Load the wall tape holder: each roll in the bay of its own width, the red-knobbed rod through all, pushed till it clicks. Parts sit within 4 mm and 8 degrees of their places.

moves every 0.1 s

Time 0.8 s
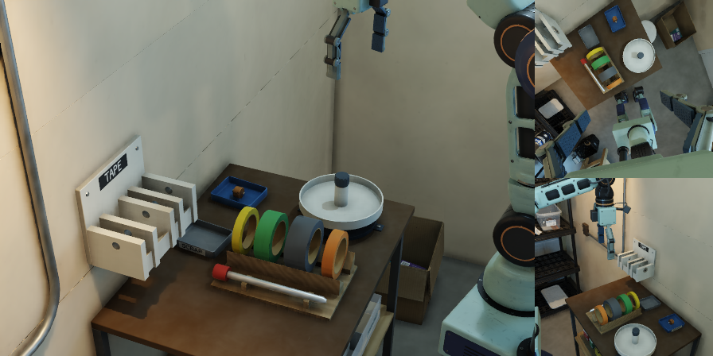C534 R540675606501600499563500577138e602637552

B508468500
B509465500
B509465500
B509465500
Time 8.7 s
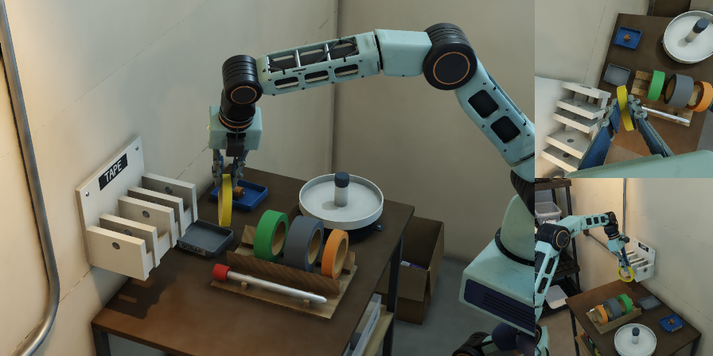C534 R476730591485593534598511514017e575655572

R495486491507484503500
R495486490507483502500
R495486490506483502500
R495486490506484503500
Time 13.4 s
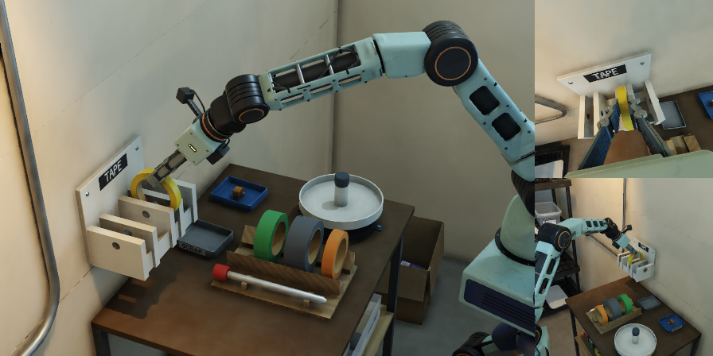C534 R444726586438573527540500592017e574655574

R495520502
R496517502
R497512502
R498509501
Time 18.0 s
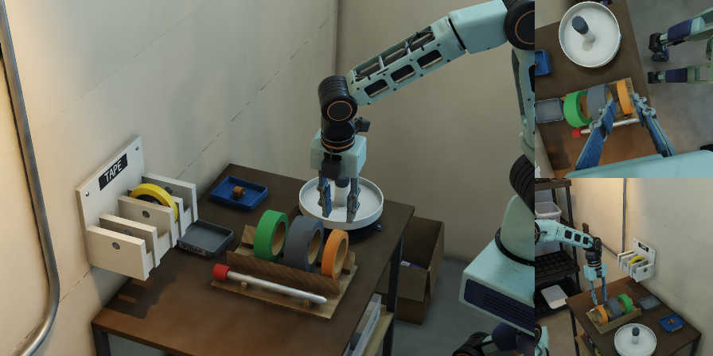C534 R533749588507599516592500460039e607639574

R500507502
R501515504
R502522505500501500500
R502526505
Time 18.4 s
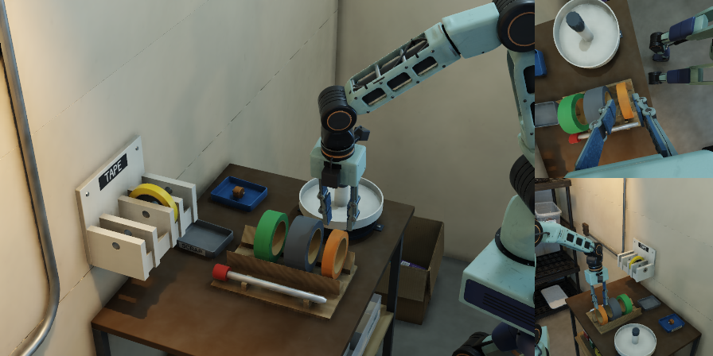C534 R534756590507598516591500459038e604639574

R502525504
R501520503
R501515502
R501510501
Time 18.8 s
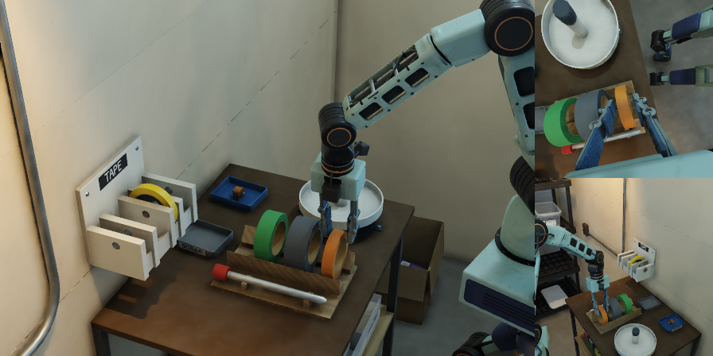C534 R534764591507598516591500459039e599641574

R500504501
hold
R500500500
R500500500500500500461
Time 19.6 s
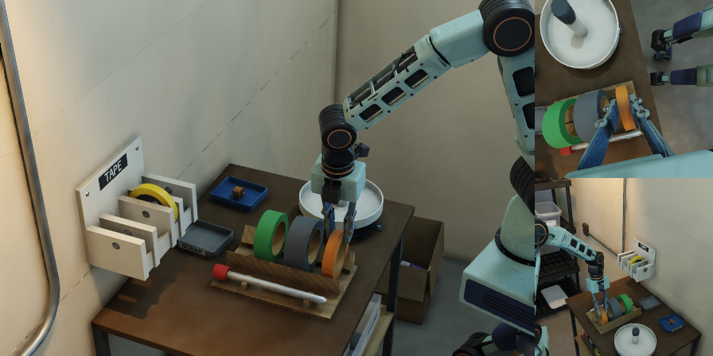C534 R535765592507599516591500459023e599641574

hold
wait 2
R500491499
R499480497
R496470490
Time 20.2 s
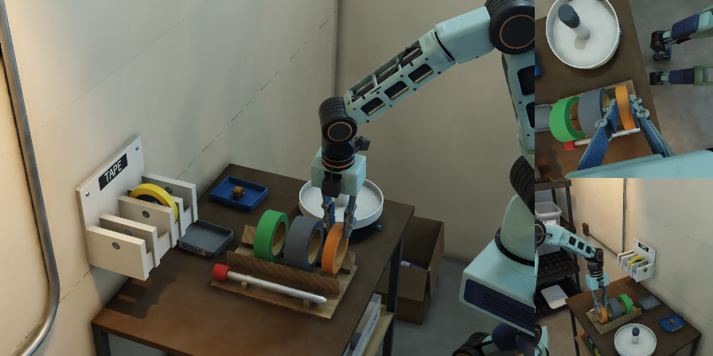C534 R534759590507599516591500459023e601640574

R493465483
R487463476501498500500
R481463472502496500500
R475470475504491501500
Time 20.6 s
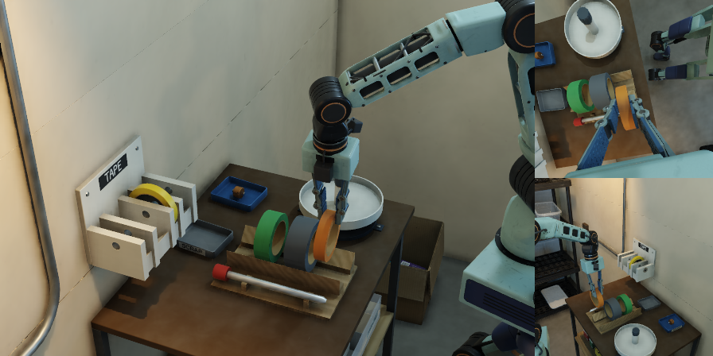C534 R527743580506598518593502464023e605639573

R471479482505487502500
R470484488506484503500
R469487490506483503500
R470488490506483503500
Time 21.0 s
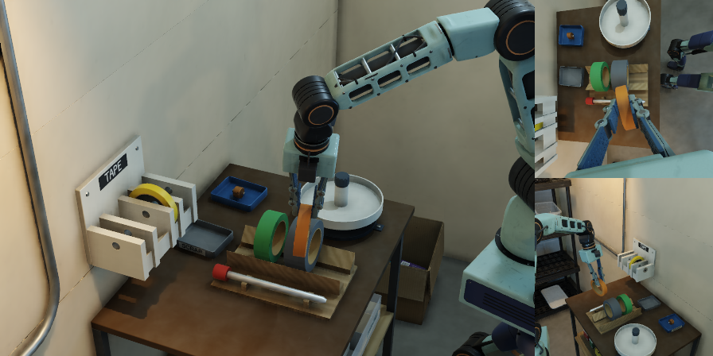C534 R514736574497596527599507488023e600641569

R470487490506483503500
R471487491507484503500
R471487491507483503500
R470488490506483503500
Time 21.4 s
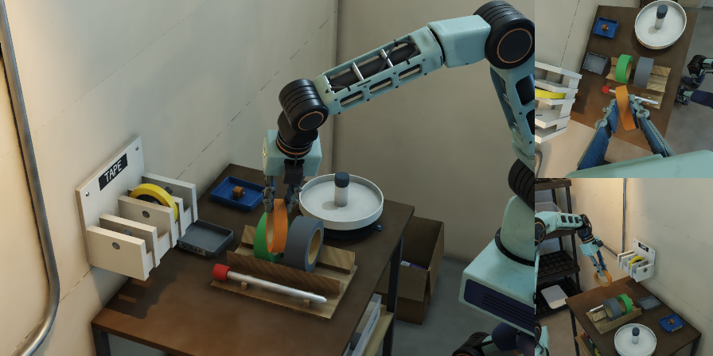C534 R501731570485593535598510514023e595643566

R471488490506483503500
R471488491507484503500
R471487490507484503500
R470487490506483503500
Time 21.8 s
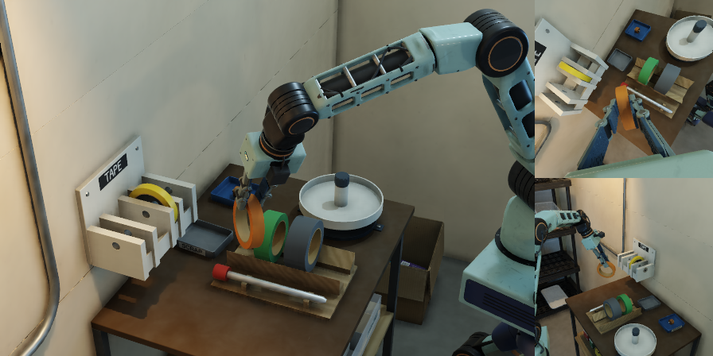C534 R488725566473588538591511540023e590646564

R470487491506483503500
R471488492506484503500
R471487491506484504500
R471487490507483503500
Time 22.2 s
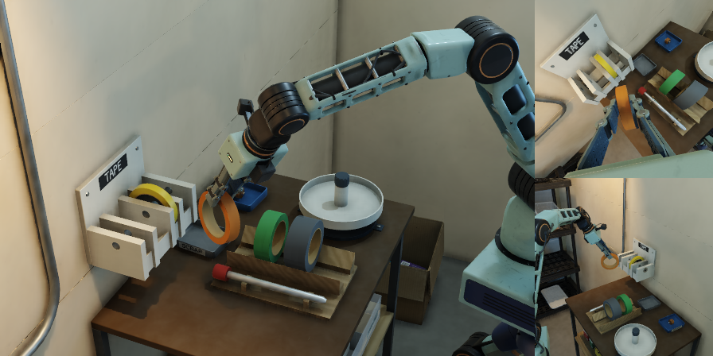C534 R474720562459583538578510562023e587648562

R471487490507483503500
R471488490506483503500
R471487490506483503500
R469487490506483503500
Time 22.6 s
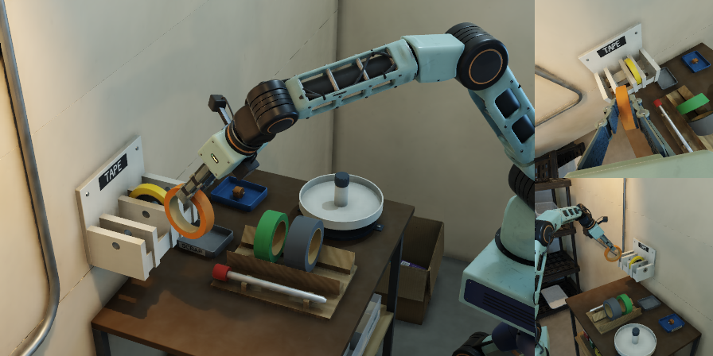C534 R461714557447578533559505581023e582651562

R468489492506484503500
R464493497505487503500
R462497502504489503500
R466503506503493502500
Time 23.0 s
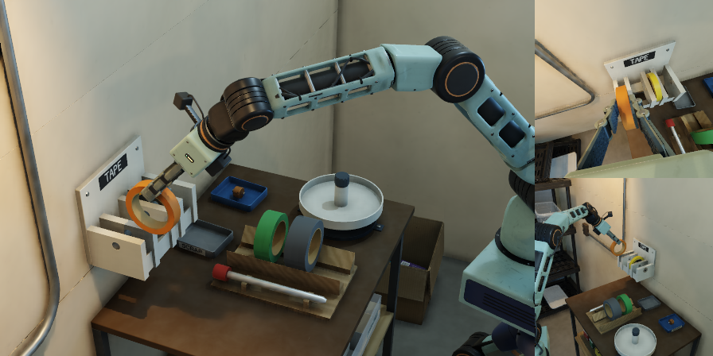C534 R446712557440574528543500591023e574657562

R473504508
R482503506500499501500
R488503505500499501500
hold
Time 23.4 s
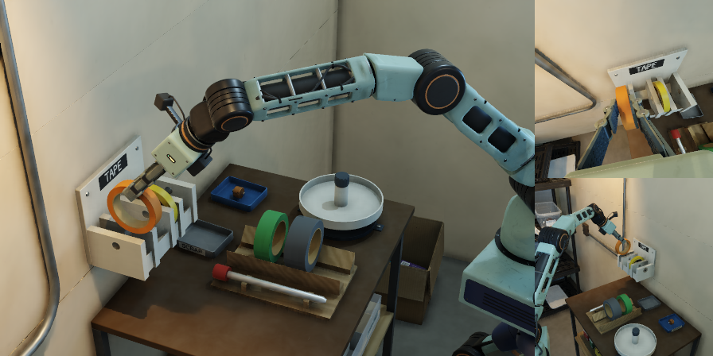C534 R438714559438574527541500591023e567663563

R499500501
hold
R500500500
hold
R498501501
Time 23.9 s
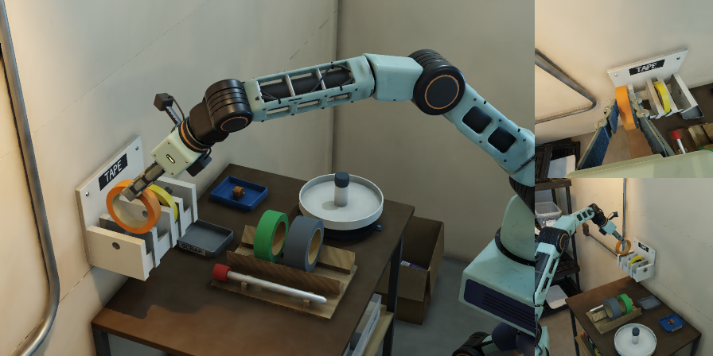C534 R438714559438574527541500591023e567663563

R497502502501500500500
R496503502501501500500
R496502501501501500500
R497503501
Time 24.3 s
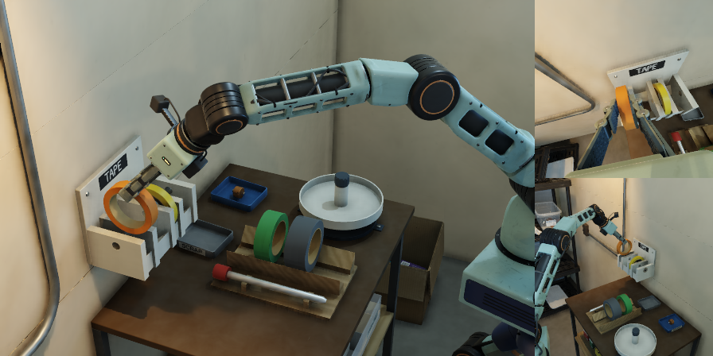C534 R436715560439573529542499591023e565665562

R498504501
R498504501
R498504501
R499504500
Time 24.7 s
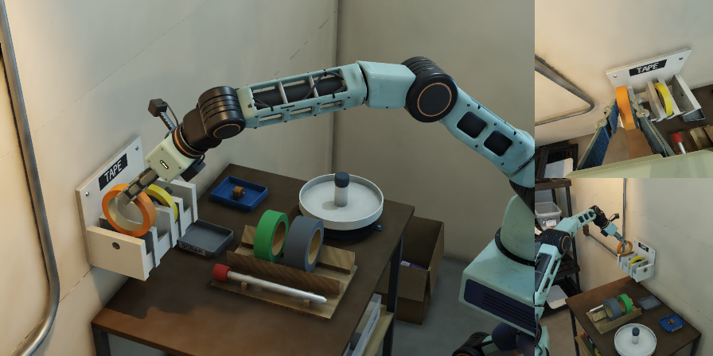C534 R435717560439573529542499591023e564666562

R500504500
R500502500
hold
hold
R498506501
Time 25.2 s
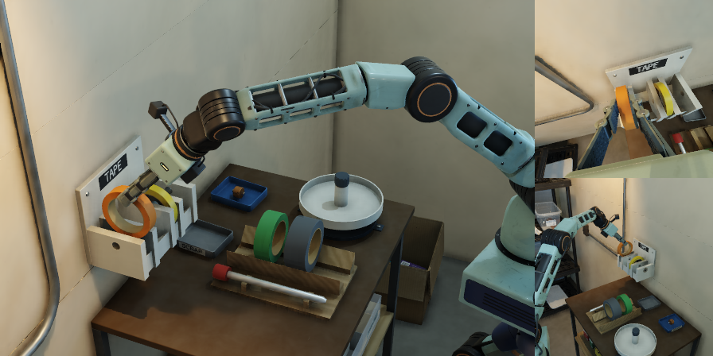C534 R435718561439573529541499591023e564666562

R496512501
R495519502
R495521502
R495521503
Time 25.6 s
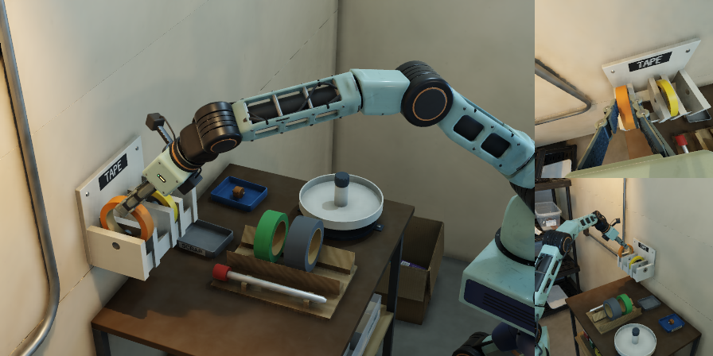C534 R433725561439573529542499591023e562669562

R494520502
R495517502
R496513502
R498508501
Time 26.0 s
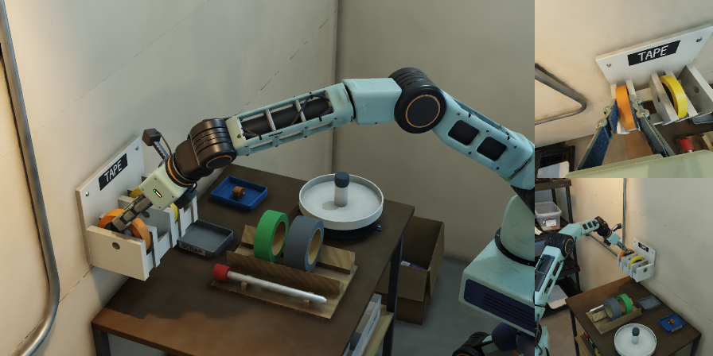C534 R431733562439573529542499591023e560672562

R499506501
R500504500
R500502500500500500510
R500501500500500500505
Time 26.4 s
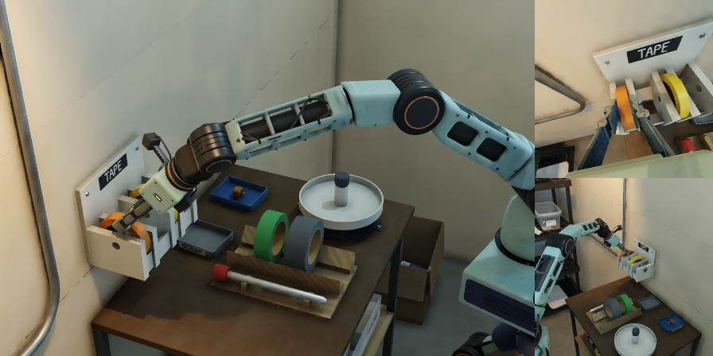C534 R431735562438573529542499591025e559672562

hold
hold
hold
hold
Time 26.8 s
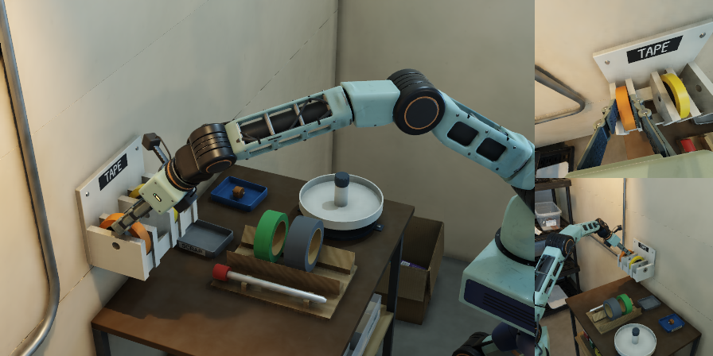C534 R431735562439573529542499591028e559672562

R505493497
R512484495
R520474492500501500500
R526472493499503499503
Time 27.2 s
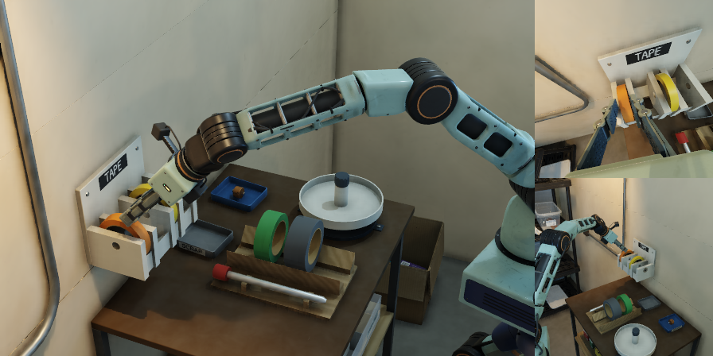C534 R437727560439573529542499591028e564667561

R528483501497509498500
R527498512494515498505
R525507517493517497500
R524509518493517497500
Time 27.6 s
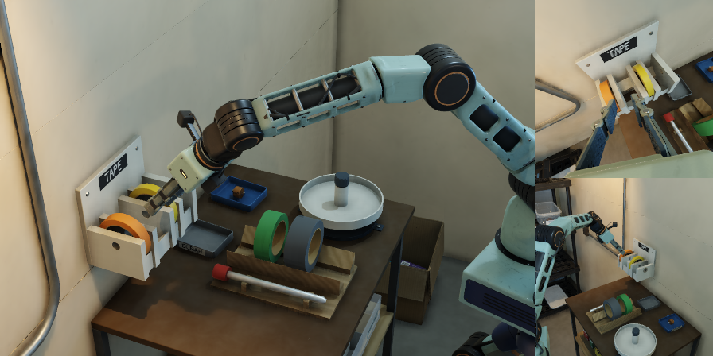C534 R449726565448578535561505579033e570660561

R523510518493517497500
R523511517493517497504
R523510518494517497500
R523510517494516497500
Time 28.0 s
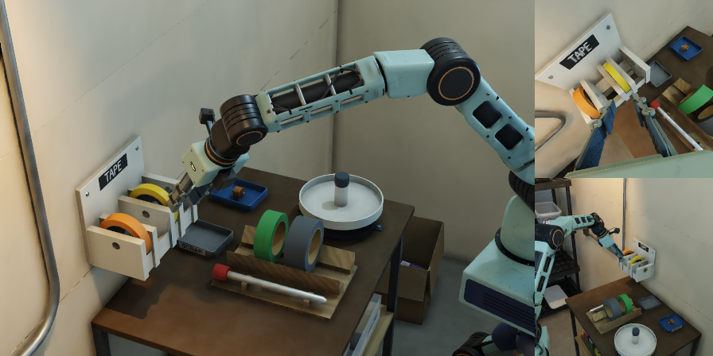C534 R459730573460583539579510560037e572658562

R523510517493517497500
R523510518493517497504
R523510518493517497500
R524510518493517497500
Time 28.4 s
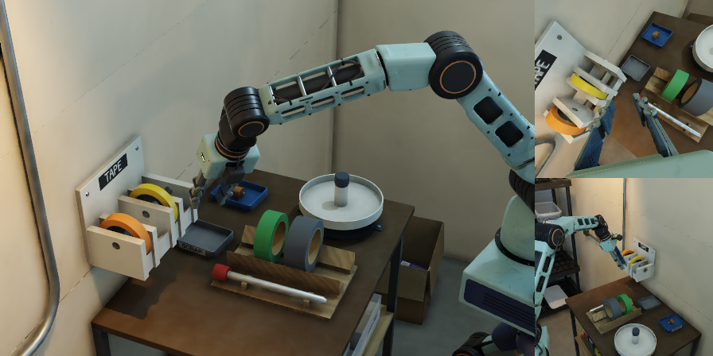C534 R470735580474589538592512537041e574656565

R523509517494516497500
R523510517494516497503
R522510517493517497500
R523510517493517497500
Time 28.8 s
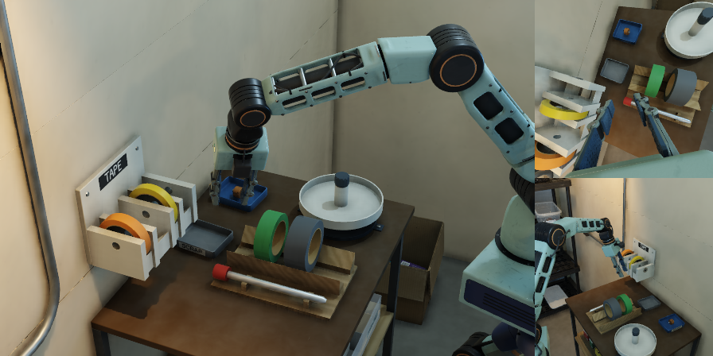C534 R480739588487593534599510511044e575655568

R523510517493517497500
R523510517493516498504
R522510517494516498500
R522509517494516497500
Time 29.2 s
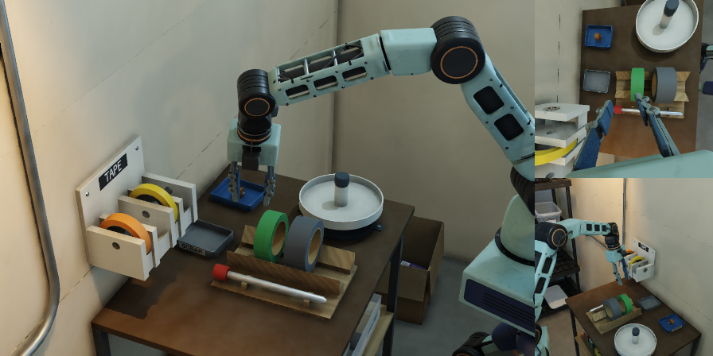C534 R490743595497596527599507485048e577653572

R521509516494516497500
R520508514494514497503
R516506512495511498500
R513505510496509499500
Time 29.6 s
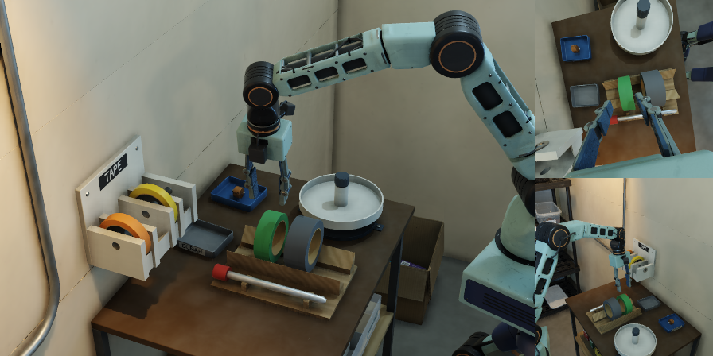C534 R498746601505598518594502465051e578652576

R509504507497507499500
R506503504498504499500
hold
hold
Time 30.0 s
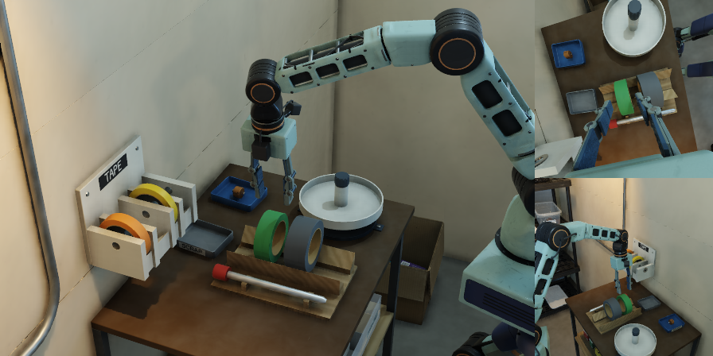C534 R500747603506599516592500460051e579652578

hold
hold
R499507502
R499516504
R499523505
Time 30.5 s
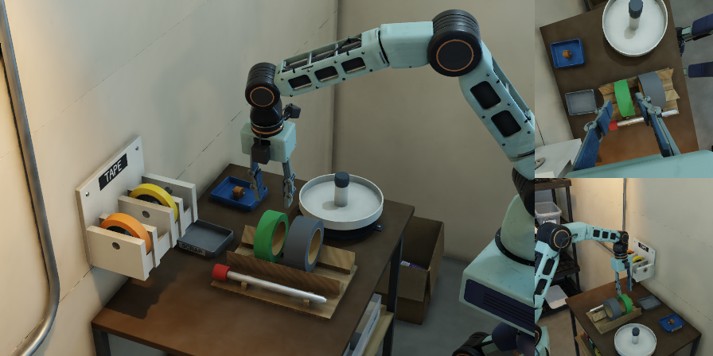C534 R500751604507599516592500460051e578653578

R500526505
R501525504
R501522504
R501515503
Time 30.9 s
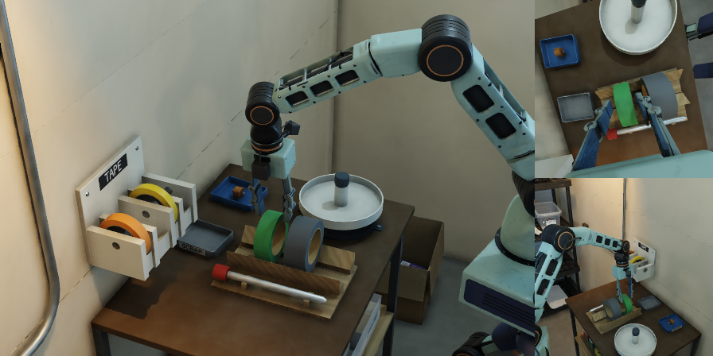C534 R500761606507599516592500460051e574655579

R501510501
R500505500
hold
hold
R500499500500500500460
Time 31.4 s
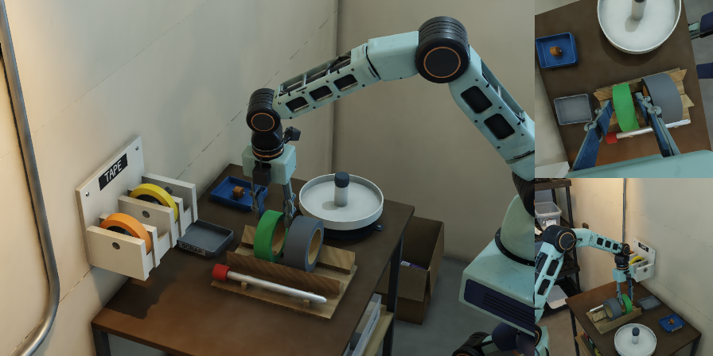C534 R501764606507599516592500460051e573656579

R500499500500500500460
R500500500500500500460
R500500500500500500460
R500500500500500500490
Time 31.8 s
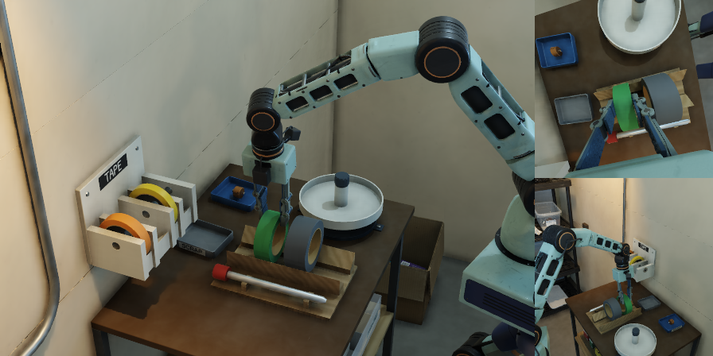C534 R501764606507599516592500460035e573656579

R500500500500500500490
R500500500500500500490
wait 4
R500491500
R500479499
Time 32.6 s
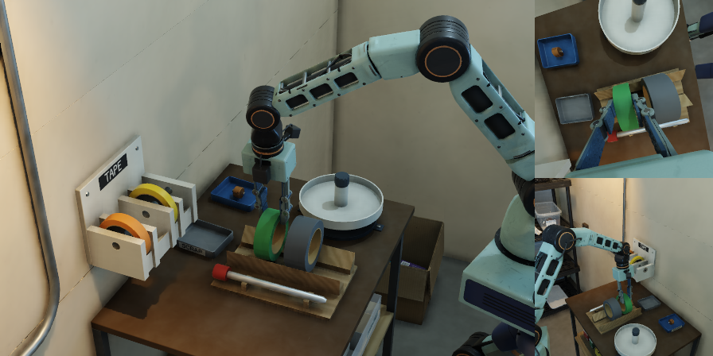C534 R500761606507599516592500460035e574655579

R497467494
R494461489501498500500
R491466488504492501500
R490476490506486502500
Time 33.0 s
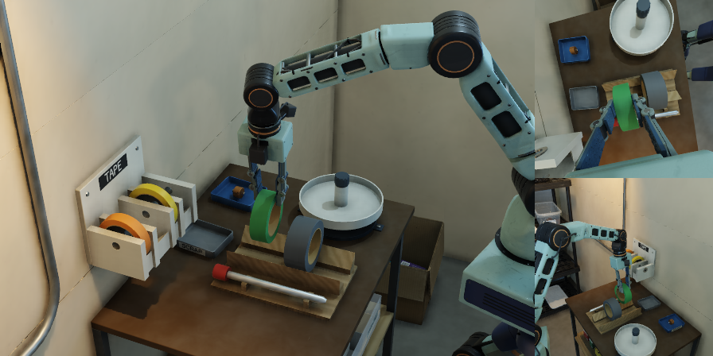C534 R497747602504598520595503468035e578652577

R490482492507483502500
R490483494507482503500
R490484494507483503500
R490484494506484503500
